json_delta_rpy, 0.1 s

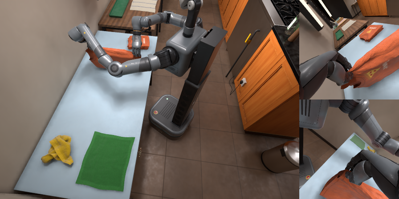R 345 140 1016, 0 0 -100, -51 86 0, 0, tips 17 43 121, 25 58 124, 6 59 124, -13 54 121. L 665 325 1020, 0 0 -100, -50 86 0, 1, tips 18 -42 121, 25 -60 124, 6 -60 124, -13 -54 121. Base. Camera -284 856 1841, 31 -44 -84, -79 -61 2

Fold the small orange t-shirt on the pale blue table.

{"right": {"position": {"x": -2.7, "y": 5.0, "z": -5.0}}, "left": {"position": {"x": -2.5, "y": 4.3, "z": -5.1}, "grip": 0.00}}
